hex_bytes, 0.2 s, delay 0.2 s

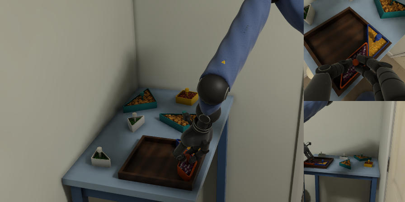R 85 862 1310, -22 89 41, 89 1 45, 5, tips 0 -15 176, 15 15 178, -15 11 177. Base. Camera 931, -2 44 90, 100 4 0

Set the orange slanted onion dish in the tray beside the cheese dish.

800800800800800800E8A8007D780480083880480083B7FF800800800
